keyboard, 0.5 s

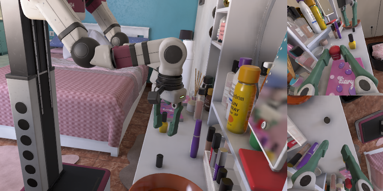R 79 290 543, 1 100 3, -68 -1 73, 38. L 134 294 773, 24 14 -96, -97 11 -22, 28. Camera 375, 2 35 94, 100 -6 0

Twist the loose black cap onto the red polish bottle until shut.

R> a14 f17 s62 k1 q8 j1 L> x28
